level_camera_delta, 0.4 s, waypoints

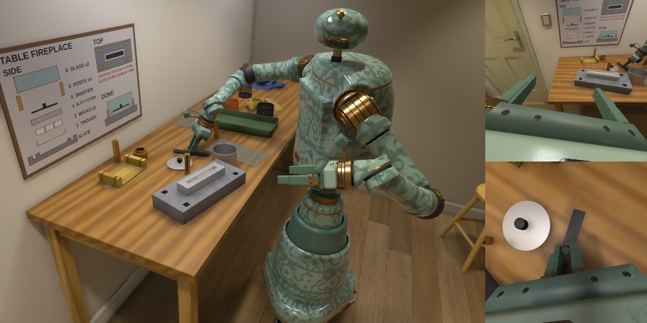R -181 733 1362, -42 89 -16, -35 -1 94, 16. L 143 459 745, -92 26 30, 37 29 88, 110. Base. Camera 761, 3 50 87, 100 -6 0

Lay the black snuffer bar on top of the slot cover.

R501459495499500500493 L500500500 B500501499
